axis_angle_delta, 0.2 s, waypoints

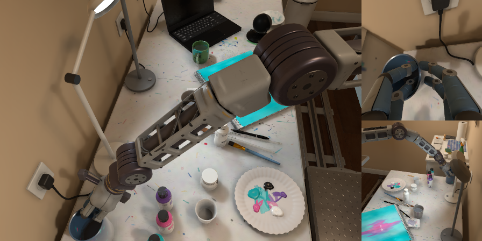R 1029 345 111, 56 24 -79, 3 -96 -27, 0, tips 18 -14 145, 18 1 144, -18 11 145, -18 -5 145. Base. Camera 724 528 833, 12 -58 -81, -99 -16 -3

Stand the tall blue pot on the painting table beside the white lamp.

position: 0.0 0.0 0.2; rotation: 0.97 -0.23 -0.07 0.2; thumb: 0.0 2.2 -1.2; index: 0.0 -2.8 -1.9; middle: 0.0 -3.4 -2.1; ring: 0.0 3.2 -2.3
base: 0.0 0.0 0.0
